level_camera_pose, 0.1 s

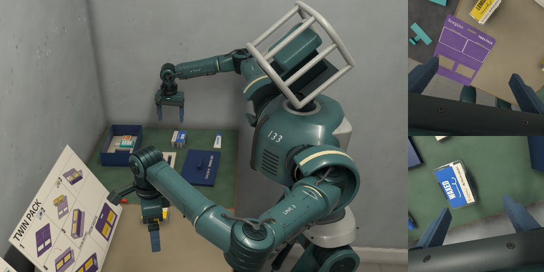R -155 956 1643, -1 100 1, -98 -1 21, 81. L -140 804 831, 0 100 0, -19 0 98, 110. Base. Camera 1061, -1 54 84, 100 2 0
R461739661499600501402499521081 L465701458500600500481500598110 B500500500

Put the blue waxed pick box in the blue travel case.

R467744656500600500401500517081
